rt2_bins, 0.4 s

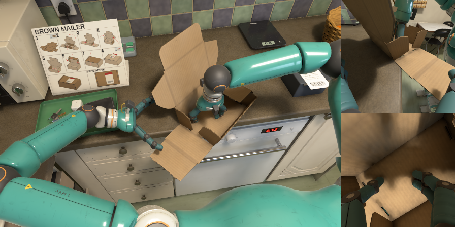R 460 22 966, 21 1 -98, 17 -98 3, 59, tips 0 -38 145, 12 37 146, -12 38 146. L 442 186 997, 1 -94 -35, -100 -1 -1, 126, tips 0 102 126, 12 -102 129, -12 -103 128. Base. Camera -15 184 1617, 62 -5 -79, -14 -99 -5

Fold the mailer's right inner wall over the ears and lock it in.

0 133 129 128 127 129 100 135 128 128 128 128 128 128 128 128 128 128 128 128 128 128 128 0 128 128 128 128 128 128 128 128 128 128 128 128
